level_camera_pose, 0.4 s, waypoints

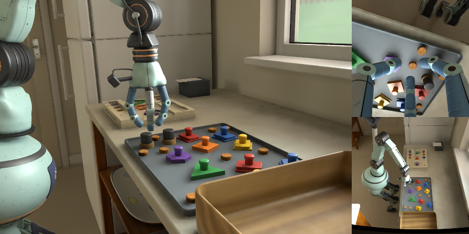R -75 224 800, -1 100 0, -16 0 99, 36, tips 0 -26 147, 22 13 146, -22 13 147. Base. Camera 321, -1 26 97, 100 5 0
R481556450499600500484500599036t500500500i500500500m500500500 B500500500

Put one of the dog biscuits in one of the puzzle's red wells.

R486557458499600500487500599037i501501501m499500500
